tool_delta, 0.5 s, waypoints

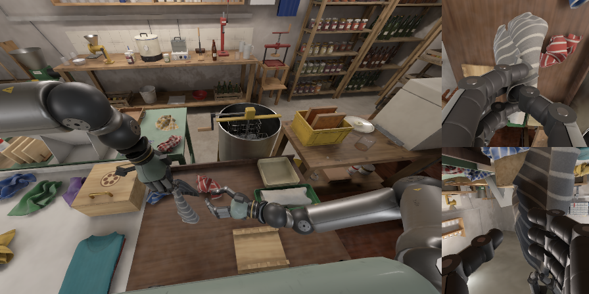R -33 562 253, -91 23 35, -36 0 -93, 27, tips 0 -23 145, 23 22 146, 0 22 147, -23 22 146. L -165 431 242, 20 98 2, -11 0 99, 0, tips 0 3 145, 23 4 144, 0 -13 149, -23 1 144. Base. Camera 780, 0 73 69, 100 0 0

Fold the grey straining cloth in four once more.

R494504542501500500501t500500500i500501500m500500500r500500500 L500500500t500489494i500500500m500514495r500500500 B499500500
